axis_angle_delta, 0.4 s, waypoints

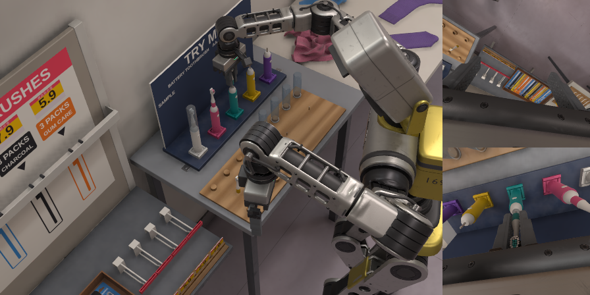R 551 -296 176, 0 0 -100, 37 93 0, 12. L 292 340 476, 0 0 -100, 0 100 0, 110. Base. Camera 114 1000 1514, 23 -59 -77, -96 -27 -8

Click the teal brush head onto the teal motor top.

right position: 0.0 0.0 -0.5; rotation: 0.78 -0.60 -0.19 0.1; gripper: 0.0
left position: 0.0 0.0 0.0
base: 0.0 0.0 0.0
